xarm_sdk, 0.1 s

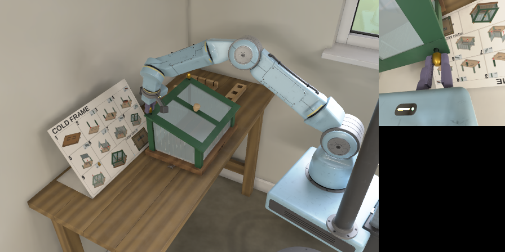R 718 234 231, 27 0 -96, -3 100 -1, 16. Base. Camera -173 988 1018, 53 -59 -60, -75 -66 -1
arm.set_servo_cartesian([717.9, 234.2, 230.6, -179.5, 15.9, -178.2])
arm.set_gripper_position(192)
base.move(0.0, 0.0, 0.0)

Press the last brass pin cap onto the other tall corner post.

arm.set_servo_cartesian([718.4, 234.7, 229.5, -179.6, 15.6, -178.1])
arm.set_gripper_position(0)
base.move(0.1, 0.0, 0.0)
